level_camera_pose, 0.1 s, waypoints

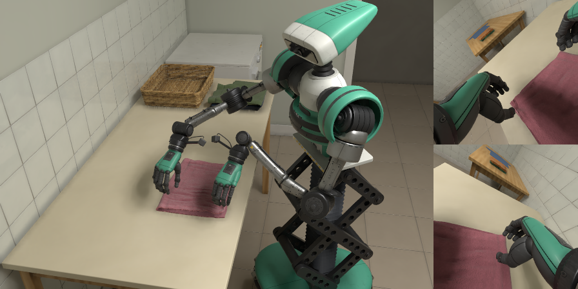R -206 976 1320, -2 99 -15, -54 -14 -83, 41, tips 15 18 124, 21 75 125, 4 75 125, -13 76 122, -28 78 109. L -23 970 1247, -12 99 0, 48 6 88, 41, tips 15 -19 125, 21 -75 126, 4 -75 125, -13 -76 121, -27 -77 109. Base. Camera 1046, -2 52 86, 100 4 0
R449744580498599485446486417041t500500500i500500500m500500500r500500500l500500500 L494743562488599500548506588041t500500500i500500500m500500500r500500500l500500500 B500500500

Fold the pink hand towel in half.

R444747575510599500473503404041t500500499 L492747562491599506527497596041 B501501500
